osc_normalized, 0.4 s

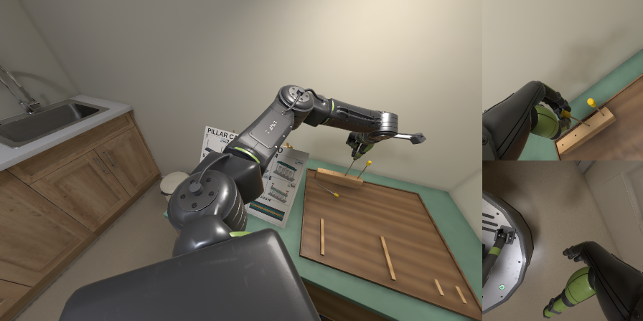R 123 -333 437, -71 23 -67, 61 -28 -74, 96, tips 15 -12 123, 21 106 124, 4 106 125, -13 107 122, -28 104 102. L 652 428 998, 4 3 -100, -68 -73 -5, 3, tips 15 -35 124, 25 -57 126, 6 -49 124, -9 -40 62, -20 -39 56. Base. Head 73 42. Camera 48 81 1427, 22 71 -67, 96 -29 0

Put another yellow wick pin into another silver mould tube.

[0.000, 0.000, 0.000, 0.000, 0.000, 0.000, -1.00, 0.000, 0.000, 0.000, 0.000, 0.000, 0.000, 0.000, 0.000, 0.000, 0.000, 0.000, 0.000, 0.000, 0.000, 0.000, -0.001, -0.004, 0.190, 0.000, 0.000, 0.000, 1.00, 0.000, 0.000, 0.000, 0.000, 0.000, 0.000, 0.000, 0.000, 0.000, 0.001, -0.005, -0.025, -0.005, -0.007, -0.021, 0.000, 0.000, 0.000, 0.000, 0.000]
